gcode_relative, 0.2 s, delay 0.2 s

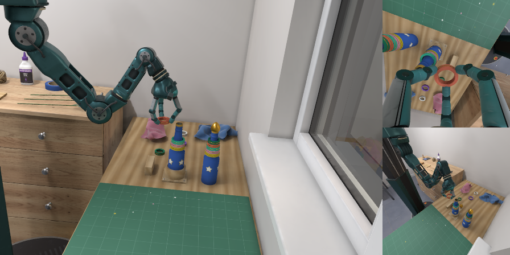R 489 -204 262, 3 -2 -100, -68 74 -3, 45, tips 0 -30 152, 26 15 152, -28 16 152. Base. Camera -141 -1241 759, 54 74 -40, 82 -56 9

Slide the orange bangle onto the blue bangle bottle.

G91 G1 X17.9 Y-4.7 Z-4.7 A0.4 B0.7 C0.7 S30.1
